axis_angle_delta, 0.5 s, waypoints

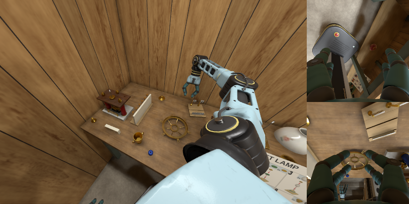R 354 -616 940, -12 28 -95, -92 -39 0, 32, tips 19 -24 131, 19 24 131, -19 24 131, -19 -23 131. L 239 171 748, 11 -37 -92, 67 -65 35, 112, tips 19 66 131, 19 -66 131, -19 -66 131, -19 66 131. Base. Head -42 45. Camera 112 -57 1413, 53 -47 -71, -67 -74 0

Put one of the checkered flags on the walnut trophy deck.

right position: -1.5 -3.2 -2.4; rotation: 0.06 0.07 1.00 47.6; gripper: 3.2; thumb: 0.0 0.0 0.0; index: 0.0 0.0 0.0; middle: 0.0 0.0 0.0; ring: 0.0 0.0 0.0
left position: 0.0 0.0 0.0; rotation: -0.68 0.73 -0.07 0.1
base: 0.0 0.0 0.0
